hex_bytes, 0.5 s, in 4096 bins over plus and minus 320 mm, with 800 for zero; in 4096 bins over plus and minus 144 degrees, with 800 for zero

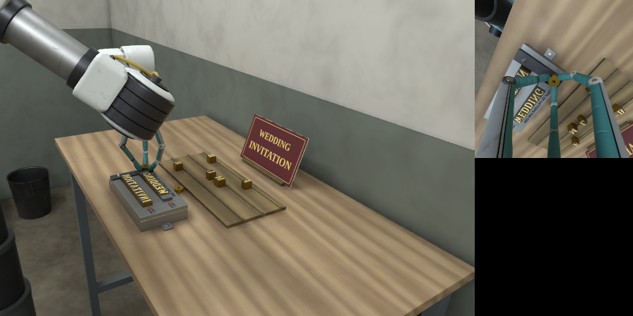R -243 472 1006, 0 100 0, 79 0 62, 19, tips 0 -16 198, 14 8 198, -13 8 198. Base. Camera 529, 1 40 92, 100 -3 0

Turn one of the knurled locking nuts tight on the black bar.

8037FF801801800838DB08008008007F88077FF7FD7F6800800800800
